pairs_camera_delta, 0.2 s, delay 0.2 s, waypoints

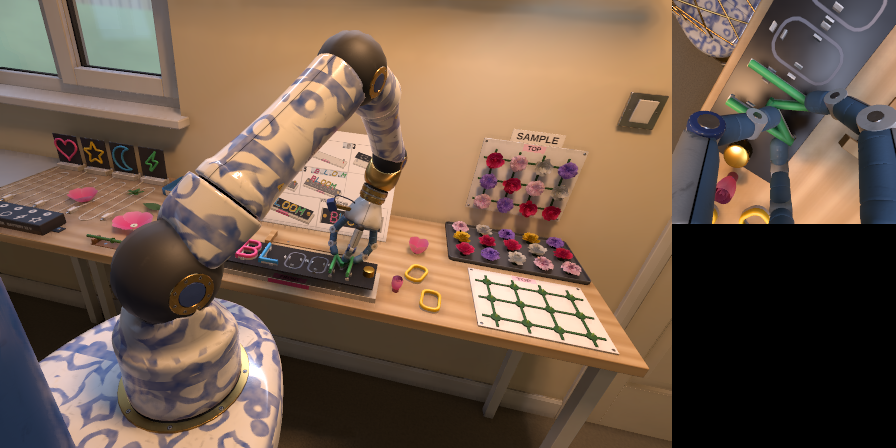R 24 76 870, -37 88 29, 10 -28 96, 31, tips 0 -12 142, 28 12 146, -26 10 145. Base. Camera 550, 8 -87 -48

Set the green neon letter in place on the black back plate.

position x=+0 y=+5 z=+3 rotation rx=+0.0 ry=+0.1 rz=+0.0 grip=-15 thumb thumb_x=+0 thumb_y=+1 thumb_z=-1 index index_x=-14 index_y=-4 index_z=-5 middle middle_x=+11 middle_y=-1 middle_z=-3 | base forward=+0 left=+0 turn_left=+0.0
